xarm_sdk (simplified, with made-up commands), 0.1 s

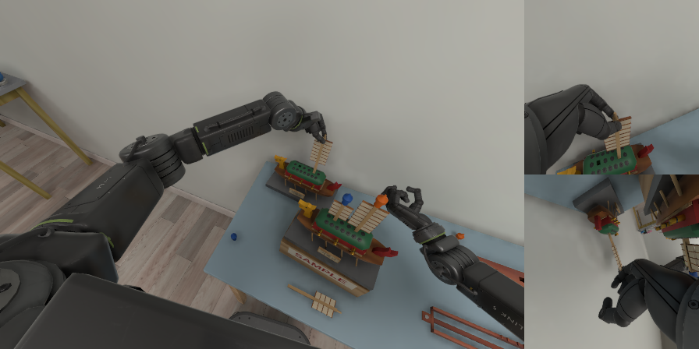R 538 -259 245, 94 2 35, 9 95 -30, 10, tips 15 23 90, 14 56 91, 6 36 62, -8 34 55, -18 33 50. L 635 -39 273, -7 -58 -81, -98 18 -5, 0, tips 13 -31 104, 14 -46 105, 6 -38 52, -8 -35 47, -18 -35 43. Base. Head 15 52. Camera 127 17 715, 59 16 -79, 25 -97 0
right.set_servo_cartesian([537.5, -258.7, 245.0, -40.7, 62.4, -42.8])
right.set_gripper_position(109)
right.move_thumb(14.9, 23.0, 90.3)
right.move_index(14.4, 55.6, 91.3)
right.move_middle(5.5, 36.4, 62.4)
right.move_ring(-8.2, 33.8, 55.3)
right.move_little(-18.0, 32.6, 49.7)
left.set_servo_cartesian([635.1, -39.3, 272.8, -176.6, -35.6, -102.6])
left.set_gripper_position(0)
left.move_thumb(13.0, -30.8, 103.8)
left.move_index(13.6, -45.8, 105.5)
left.move_middle(5.7, -37.6, 52.4)
left.move_ring(-8.2, -35.5, 47.1)
left.move_little(-18.2, -34.7, 43.3)
base.move(0.0, 0.0, 0.0)
head.move(14.5, 52.1)

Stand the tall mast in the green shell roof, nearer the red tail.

right.set_servo_cartesian([537.3, -258.7, 245.1, -40.7, 62.4, -42.9])
right.set_gripper_position(111)
right.move_thumb(14.9, 22.7, 90.5)
right.move_index(14.9, 55.9, 91.3)
right.move_middle(5.5, 36.5, 61.9)
right.move_ring(-8.2, 33.7, 55.3)
right.move_little(-17.8, 32.6, 49.8)
left.set_servo_cartesian([634.1, -38.9, 254.9, -176.5, -35.6, -102.6])
left.set_gripper_position(3)
left.move_thumb(16.0, -47.6, 96.9)
left.move_index(16.7, -28.8, 97.7)
left.move_middle(5.6, -37.5, 52.2)
left.move_ring(-8.3, -35.2, 47.2)
left.move_little(-17.7, -33.9, 43.9)
base.move(-0.1, -0.2, 0.0)
